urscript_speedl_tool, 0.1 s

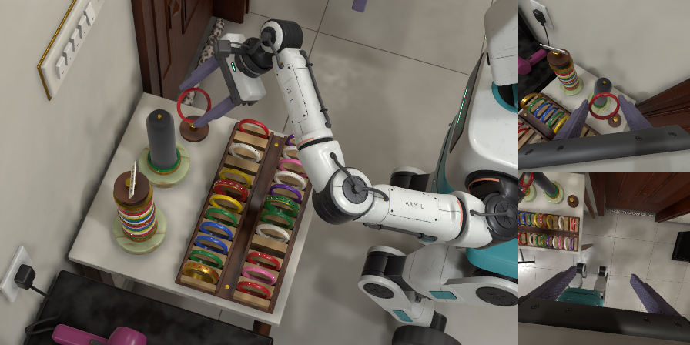R 284 1134 1013, 0 100 0, 33 0 94, 128. L -51 1286 810, -60 80 -5, -36 -21 91, 70. Base. Camera 1531, 5 89 46, 100 -6 0

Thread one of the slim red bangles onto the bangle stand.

speedl(in_tool([0.000, 0.000, 0.000, 0.00, 0.00, 0.00]), a=5) # right
rq_move(0) # right
speedl(in_tool([0.112, 0.010, 0.101, -0.21, 0.79, 0.79]), a=5) # left
rq_move(134) # left
set_base([0.000, 0.000, 0.00])
